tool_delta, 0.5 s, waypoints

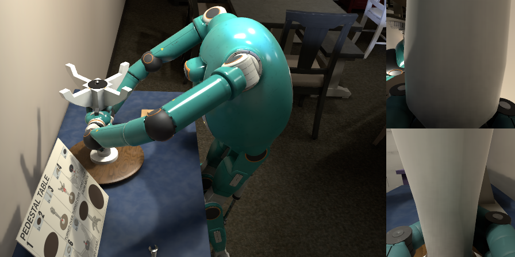R -290 953 1236, 11 1 -99, -99 0 -11, 0, tips 0 -4 143, 12 1 145, -12 1 145. L -300 806 1316, -10 0 100, -100 2 -10, 0, tips 0 5 143, 12 -1 145, -12 -7 144. Base. Camera 1059, 4 56 82, 100 -7 0

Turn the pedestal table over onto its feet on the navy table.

R538450498500500541500t500511495i500490496m500489496 L435512501500501460500t500482490i500513493m500514494 B500500500
